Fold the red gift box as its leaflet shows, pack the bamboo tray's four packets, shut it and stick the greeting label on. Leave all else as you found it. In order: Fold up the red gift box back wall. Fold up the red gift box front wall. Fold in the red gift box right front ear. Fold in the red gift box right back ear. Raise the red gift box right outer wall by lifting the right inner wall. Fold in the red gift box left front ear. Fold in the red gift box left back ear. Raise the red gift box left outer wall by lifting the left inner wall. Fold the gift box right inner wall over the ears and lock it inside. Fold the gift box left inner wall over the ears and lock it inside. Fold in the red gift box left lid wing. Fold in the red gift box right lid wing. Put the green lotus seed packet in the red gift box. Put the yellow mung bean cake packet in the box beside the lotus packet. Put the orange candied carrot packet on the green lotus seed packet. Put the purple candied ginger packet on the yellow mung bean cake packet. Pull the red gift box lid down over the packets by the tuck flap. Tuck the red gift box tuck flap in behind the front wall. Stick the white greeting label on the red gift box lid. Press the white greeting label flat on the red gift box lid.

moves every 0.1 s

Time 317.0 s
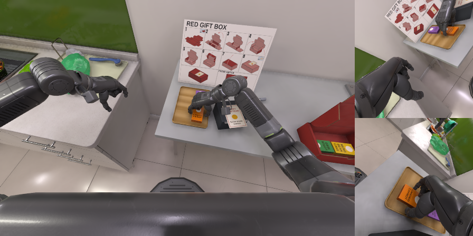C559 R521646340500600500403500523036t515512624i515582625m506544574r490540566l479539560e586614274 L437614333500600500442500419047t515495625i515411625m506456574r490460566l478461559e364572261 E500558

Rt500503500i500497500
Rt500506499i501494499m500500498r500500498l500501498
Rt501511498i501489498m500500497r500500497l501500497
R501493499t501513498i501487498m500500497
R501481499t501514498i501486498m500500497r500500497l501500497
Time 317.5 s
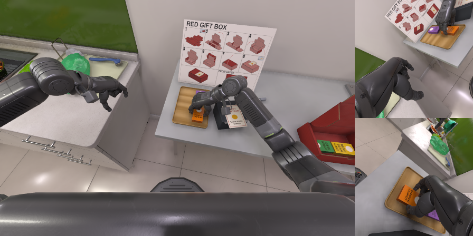C559 R521646340500600500403500523029t515517624i515577625m506544572r490540563l479539557e586614274 L437614333500600500442500419047t515495625i515411625m506456574r490460566l478461559e364572261 E500558

R501470500t501514498i501486498m500500497r500500497
R501466500m500500497l500500497
R501474499m500500497r500500497l500500498
R501485499
Rm500500497r500501497l500501498
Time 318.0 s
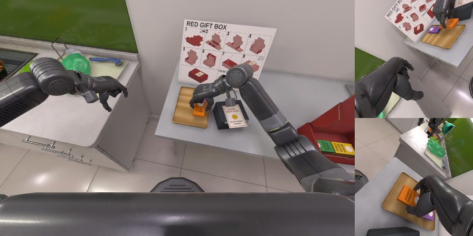C559 R521634340500600500403500523028t515517624i515576625m506544567r491540559l479539554e587610278 L437614333500600500442500419047t515495625i515411625m506456574r490460566l478461559e364572261 E500558

hold
Ri502486498m500500497l500501498
R503496499500501500500m500501497r499501498
R519484497500505500500
R537472494500510500500
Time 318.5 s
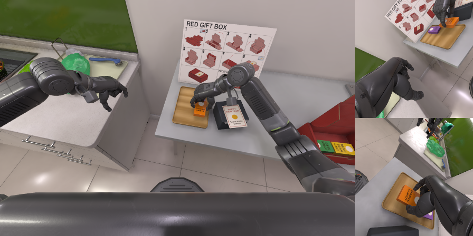C559 R523632340500600500403500525029t515517624i515576625m506545563r490541557l479540552e588610277 L437614333500600500442500419047t515495625i515411625m506456574r490460566l478461559e364572261 E500558

R552471490500516500500r500502499l500501499e533492477
R557478488500520501500
R560487488500524501500
R561492489500526500500
R563495489499527499500
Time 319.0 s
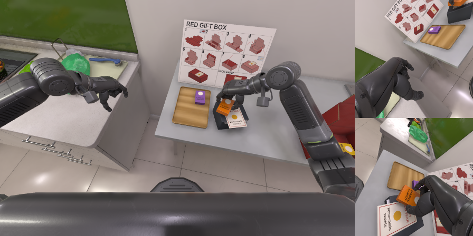C559 R549622335499600501417499556029t515517624i515576625m506545563r490543556l478541551e605606262 L437614333500600500442500419047t515495625i515411625m506456574r490460566l478461559e364572262 E500558

R563496488499527499500
R560496485500526500500e525488454
R557497480500525500500e520489451
R553498472500523500500e515490447
R549499464500521499500e508494442
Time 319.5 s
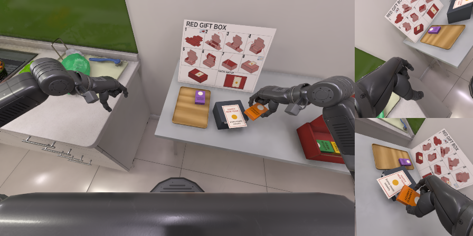C559 R578621326499600500449499586029t515517624i515576625m506545563r490543556l478541551e617600238 L437614333500600500442500419047t515495625i515411625m506456574r490460566l478461559e364572262 E500558

R546500458500520499500e498501440
R544500456499519499500e489508443
R544500456499520500500
R545501455499520500500
R547501458499519500500
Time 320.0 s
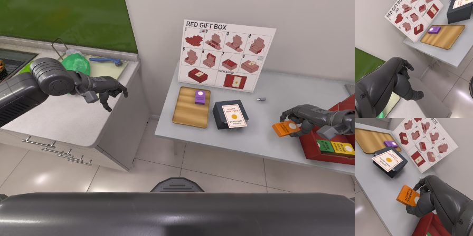C559 R600621305499600501480499598029t515517624i515576625m506545563r490543556l478541551e611603211 L437614333500600500442500419047t515495625i515411625m506456574r490460566l478461559e364572262 E500558

R549502461499518499500
R553502469499515499500
R557503476499512500500
R560503481499511500500
R559503484499510500500
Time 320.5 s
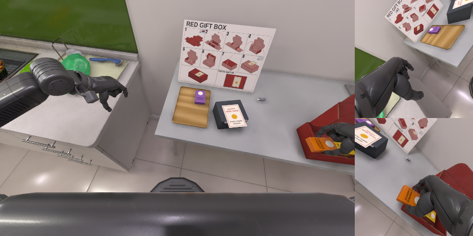C559 R627622290500600501505500600029t515517624i515576625m506545563r490543556l478541551e604604200 L437614333500600500442500419047t515495625i515411625m506456574r490460566l478461559e364572262 E500558

R554503490500509500500
R547505499500508499500
R533509517500506499500
R519514532
R508520534
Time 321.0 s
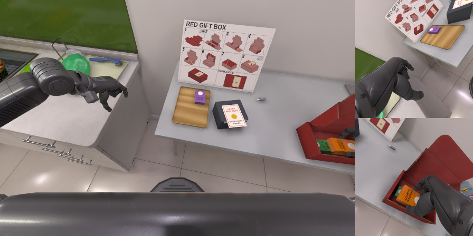C559 R646626293500600501516499599029t515517624i515576625m506545563r490543556l478541551e609602206 L436613333500600500442500419047t515495625i515411625m506456574r490460566l478461559e364572262 E500558

R503526526
R500529514
R498529506
R498524501
R499518500
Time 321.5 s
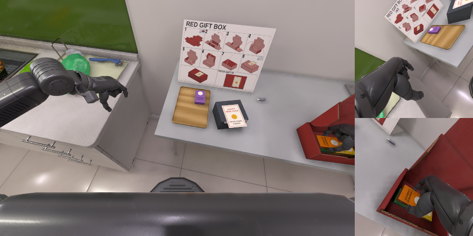C559 R648639299500600500516500599029t515517624i515576625m506545563r490543556l478541551e608605210 L436614333500600500442500419047t515495625i515411625m506456574r490460566l478461559e364572262 E500558

R499511500
Rt502515498
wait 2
Rt501507499i500493499
Rt500499500i500499500
Ri500501500
Rt500498500i500501500
Rt500498500i500502500
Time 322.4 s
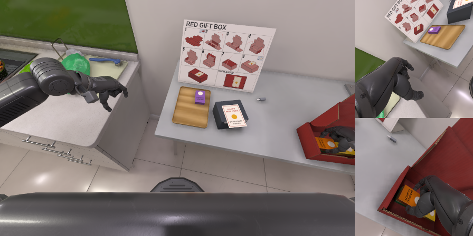C559 R647642299500600500516500599033t515514624i515578625m506545563r490543556l478541551e608606209 L436614333500600500442500419047t515495625i515411625m506456574r490460566l478461559e364572262 E500558

Rt500497500i500503500
Rt500494500i500507500m500499504r500498504l500500502
R500499501m500499506l500499503
Rr500498507l501498506
Rm500500506l500499503
Rm500500506
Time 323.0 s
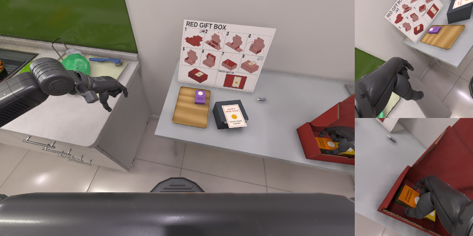C559 R648642299500600500516500599041t515509624i515585625m506544569r490541562l479540556e608606209 L436614333500600500442500419047t515495625i515411625m506456574r490460566l478461559e364572262 E500558

Rr500500502l500500502
R499489501r500500502
R499472500r500500502
R498460493r500500502l500500502
R497459482
